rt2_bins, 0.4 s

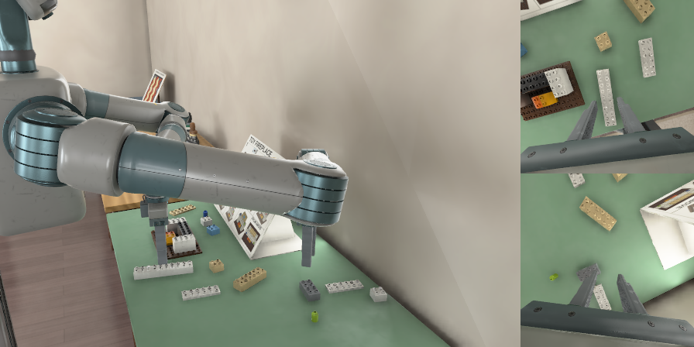R 641 -178 77, 0 1 -100, 72 70 0, 47. L 321 56 61, 0 1 -100, -30 -95 -1, 47. Base. Camera 19 -995 675, 47 81 -34, 86 -50 0

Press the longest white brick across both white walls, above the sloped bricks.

0 135 119 128 128 129 135 161 128 128 126 128 128 128 161 128 128 128
